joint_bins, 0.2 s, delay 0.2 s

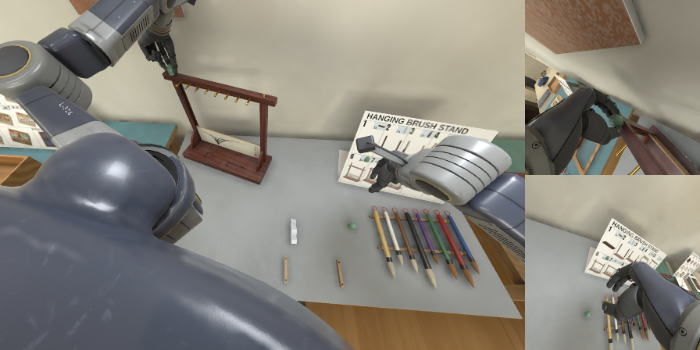R joints 32 84 -76 118 54 -99 77, 442 -78 281, -1 0 -100, 100 0 -1, 28, tips 15 25 125, 24 68 126, 6 68 126, -10 40 66, -22 39 60. L joints 78 103 -80 67 62 -94 72, 439 642 371, 0 1 -100, -6 -100 -1, 20, tips 15 -29 125, 24 -63 126, 6 -64 125, -10 -40 66, -21 -40 59. Torso joints 566. Base. Head 34 57. Camera 91 40 674, 45 30 -84, 55 -83 0

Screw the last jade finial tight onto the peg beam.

128 128 128 128 128 128 128 74 128 128 128 128 128 128 128 128 128 128 128 128 128 128 128 144 122 139 140 135 150 83 8 128 128 128 128 128 128 128 128 128 128 128 126 129 128 127 128 128 128 128 128 128
